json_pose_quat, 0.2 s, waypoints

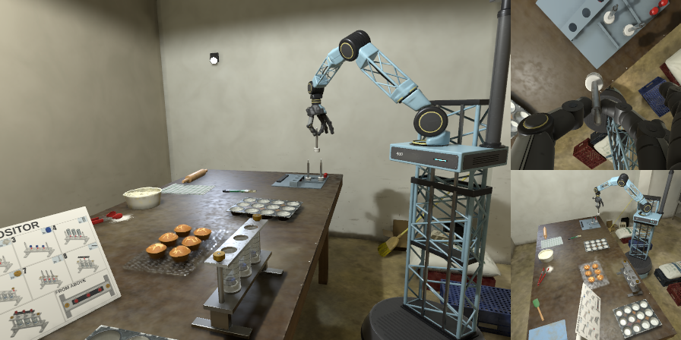R 173 -712 370, -3 0 -100, -100 1 3, 7, tips 0 -16 175, 30 94 176, 0 14 178, -30 95 176. Base. Camera 1400 1040 566, -40 -89 -20, -91 42 -3
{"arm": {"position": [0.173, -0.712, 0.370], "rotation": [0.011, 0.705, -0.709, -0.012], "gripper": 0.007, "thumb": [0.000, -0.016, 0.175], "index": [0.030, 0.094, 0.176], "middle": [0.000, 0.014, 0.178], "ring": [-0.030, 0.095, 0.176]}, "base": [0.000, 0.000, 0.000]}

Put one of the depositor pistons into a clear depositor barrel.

{"arm": {"position": [0.174, -0.712, 0.371], "rotation": [0.012, 0.705, -0.709, -0.013], "gripper": 0.000, "thumb": [0.000, 0.003, 0.166], "middle": [0.000, -0.017, 0.162]}, "base": [0.017, 0.000, 0.050]}
